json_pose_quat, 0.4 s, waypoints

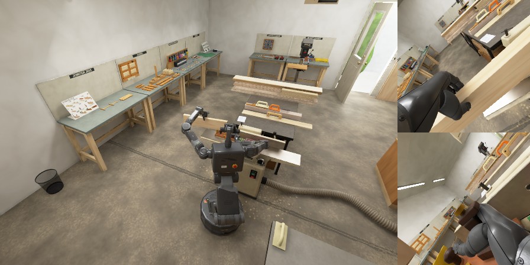R 619 -162 932, 68 72 11, 71 -69 12, 62, tips 15 9 124, 21 85 126, 4 86 126, -13 86 122, -27 88 109. L 654 160 1104, 8 -5 -100, -86 51 -9, 24, tips 14 -28 123, 18 -68 125, 3 -67 125, -13 -65 121, -28 -67 109. Base. Camera -1223 326 2289, 80 -4 -59, -5 -100 -1
{"right": {"position": [0.619, -0.162, 0.932], "rotation": [0.252, -0.595, -0.300, -0.702], "gripper": 0.062, "thumb": [0.015, 0.009, 0.124], "index": [0.021, 0.085, 0.126], "middle": [0.004, 0.086, 0.126], "ring": [-0.013, 0.086, 0.122], "little": [-0.027, 0.088, 0.109]}, "left": {"position": [0.654, 0.160, 1.104], "rotation": [0.022, -0.496, 0.867, -0.040], "gripper": 0.024, "thumb": [0.014, -0.028, 0.123], "index": [0.018, -0.068, 0.125], "middle": [0.003, -0.067, 0.125], "ring": [-0.013, -0.065, 0.121], "little": [-0.028, -0.067, 0.109]}, "base": [0.000, 0.000, 0.000]}

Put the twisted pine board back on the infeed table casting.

{"right": {"position": [0.606, -0.183, 0.927], "rotation": [0.230, -0.665, -0.252, -0.665], "ring": [-0.012, 0.086, 0.121]}, "left": {"position": [0.654, 0.160, 1.108], "rotation": [0.022, -0.496, 0.867, -0.039], "gripper": 0.009, "thumb": [0.018, -0.073, 0.098], "index": [0.020, -0.039, 0.113], "middle": [0.004, -0.057, 0.120], "ring": [-0.013, -0.058, 0.118], "little": [-0.028, -0.066, 0.109]}, "base": [0.000, 0.000, 0.001]}
